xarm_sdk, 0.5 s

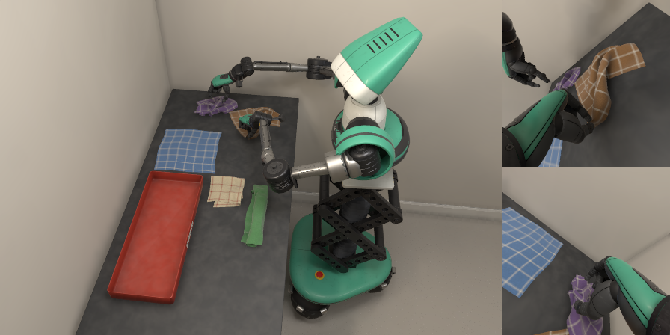R 635 -304 969, 18 1 -98, 98 1 18, 28, tips 15 17 124, 15 76 126, 6 43 75, -10 40 65, -21 39 59. L 472 -175 885, 19 0 -98, -42 91 -8, 0, tips 15 -38 124, 17 -53 125, 7 -45 65, -10 -43 58, -22 -41 52. Base. Camera 272 1253 2229, 9 -67 -74, -99 -13 0
right.set_servo_cartesian([635.4, -304.2, 969.1, 169.9, -0.4, 90.7])
right.set_gripper_position(248)
right.move_thumb(15.0, 16.8, 124.4)
right.move_index(15.2, 76.3, 125.6)
right.move_middle(6.5, 43.4, 74.5)
right.move_ring(-9.5, 40.4, 65.4)
right.move_little(-21.4, 38.8, 59.5)
left.set_servo_cartesian([471.9, -174.7, 884.9, -175.4, 10.0, -154.4])
left.set_gripper_position(0)
left.move_thumb(15.1, -37.7, 123.5)
left.move_index(16.7, -53.2, 125.3)
left.move_middle(6.9, -44.9, 65.0)
left.move_ring(-9.9, -42.6, 57.8)
left.move_little(-21.8, -40.7, 52.4)
base.move(0.0, 0.0, 0.0)

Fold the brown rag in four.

right.set_servo_cartesian([618.8, -292.8, 965.7, 170.0, -0.8, 90.6])
right.move_thumb(14.9, 17.1, 124.3)
right.move_index(15.2, 76.1, 125.6)
right.move_middle(6.5, 43.4, 74.6)
right.move_ring(-9.5, 40.4, 65.5)
right.move_little(-21.2, 38.8, 59.5)
left.set_servo_cartesian([478.9, -117.1, 885.2, -177.2, 9.5, -161.3])
left.move_thumb(15.9, -41.9, 122.5)
left.move_index(17.6, -47.4, 123.3)
left.move_middle(6.9, -44.9, 65.1)
left.move_ring(-10.0, -42.7, 57.8)
left.move_little(-21.5, -40.7, 52.5)
base.move(-0.2, 0.2, 0.0)
